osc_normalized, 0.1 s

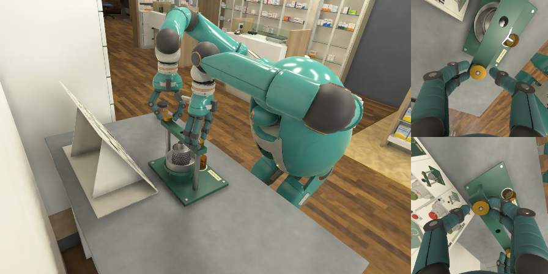R 512 -75 208, 1 1 -100, -95 30 -1, 34, tips 0 -26 145, 12 25 146, -12 25 146. L 477 96 206, 0 0 -100, -83 -56 0, 35, tips 0 26 146, 12 -26 146, -12 -26 147. Base. Camera 772 640 590, -43 -74 -52, -89 46 8

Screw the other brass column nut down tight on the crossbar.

[0.003, 0.002, -0.001, -0.016, -0.011, 0.355, 0.45, 0.000, 0.000, 0.000, 0.000, 0.000, 0.000, 0.000, 0.000, 0.000, 0.005, -0.002, -0.002, -0.003, 0.000, 0.354, 0.45, 0.000, 0.000, 0.000, 0.000, 0.000, 0.000, 0.000, 0.000, 0.000, 0.000, 0.000, 0.000]
